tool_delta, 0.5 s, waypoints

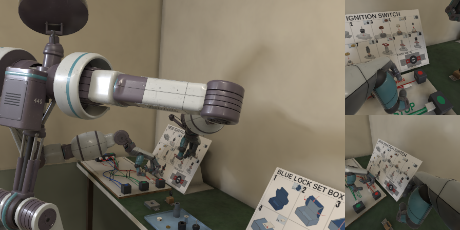R 79 475 1569, -30 95 10, 54 8 84, 9, tips 24 37 133, 26 79 135, 9 54 93. L -85 636 1760, 22 90 -37, -87 1 -49, 17, tips 24 -32 133, 26 -85 135, 9 -54 93. Base. Camera 1481, 1 17 99, 100 -6 0

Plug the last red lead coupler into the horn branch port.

R500500500t500500500i500499500m500500500 L499500530500500501501t500501500i500500500m500500500 B500500500
